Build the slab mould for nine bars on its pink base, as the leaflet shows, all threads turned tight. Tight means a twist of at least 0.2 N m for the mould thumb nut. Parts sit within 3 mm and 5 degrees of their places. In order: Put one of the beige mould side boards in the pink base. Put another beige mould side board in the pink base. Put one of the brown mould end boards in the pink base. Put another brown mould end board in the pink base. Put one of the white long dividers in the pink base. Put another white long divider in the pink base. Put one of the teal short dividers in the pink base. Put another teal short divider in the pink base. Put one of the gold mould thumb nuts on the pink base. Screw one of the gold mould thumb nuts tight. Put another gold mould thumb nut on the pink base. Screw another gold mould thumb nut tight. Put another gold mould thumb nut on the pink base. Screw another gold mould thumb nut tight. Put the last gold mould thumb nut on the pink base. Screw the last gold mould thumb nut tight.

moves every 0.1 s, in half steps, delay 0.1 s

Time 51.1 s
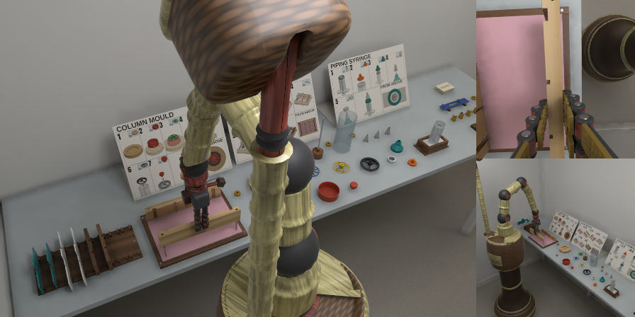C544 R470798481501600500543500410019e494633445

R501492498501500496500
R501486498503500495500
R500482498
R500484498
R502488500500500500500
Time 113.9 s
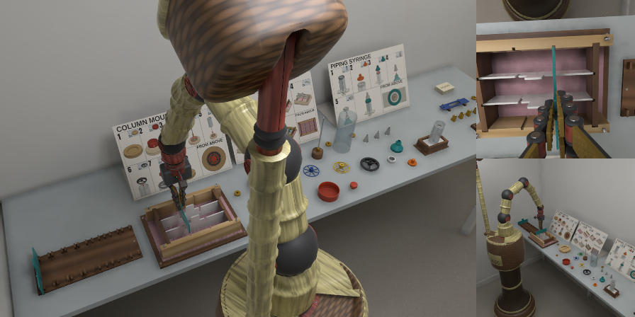C544 R453792498500600499409500458003e488635450

hold
R503498497
R503500493
R504500493
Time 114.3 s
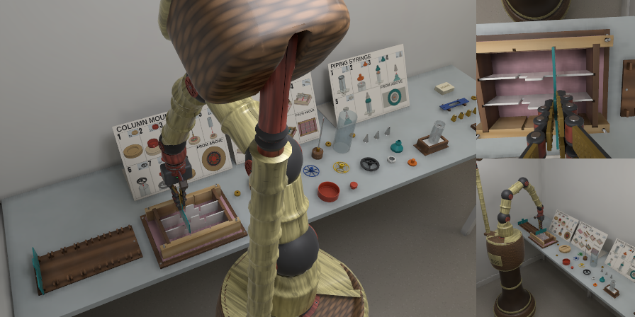C544 R453792498500600499409500458003e488635450

R503502495
R502502500
R502504500
R502502500
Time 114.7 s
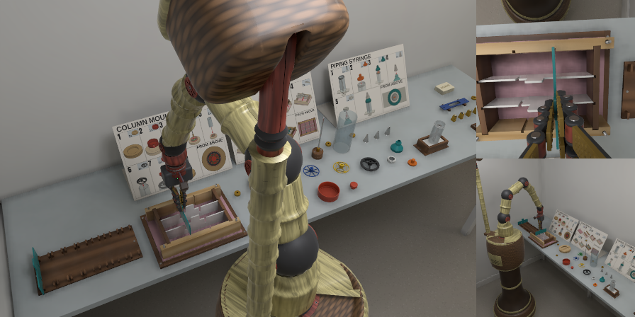C544 R453793497500600499409500458003e488636450

R501504498
R501504498
R501504498
hold
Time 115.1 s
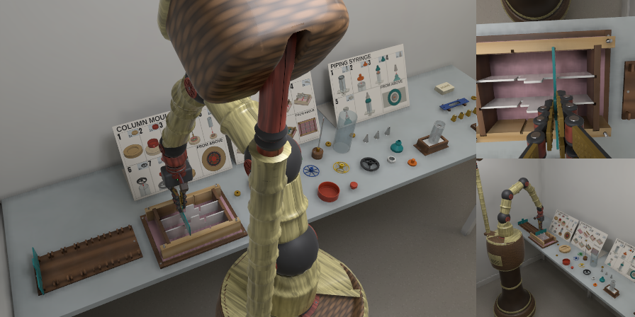C544 R453794497500600499409500458003e488637451

R502498500
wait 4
R501496498
hold
hold
R501508498
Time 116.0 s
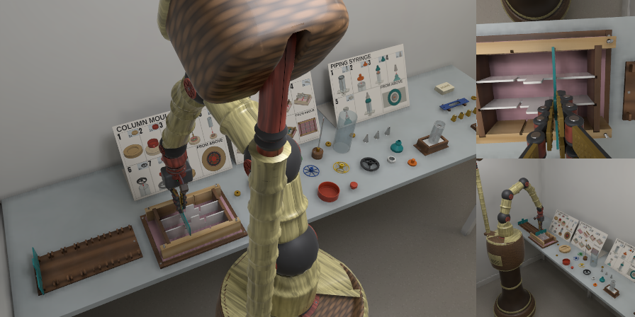C544 R453795497500600499409500458003e487637451

R501518498
R501526498
R501522498
R501514498
